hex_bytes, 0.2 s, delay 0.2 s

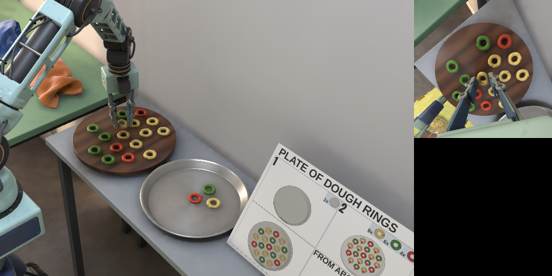R -192 1026 1303, 1 100 0, 92 -1 40, 33. Base. Camera 1110, 4 64 77, 100 -6 0

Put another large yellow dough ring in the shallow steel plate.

5D98F480D8067F07E8C6C800800800
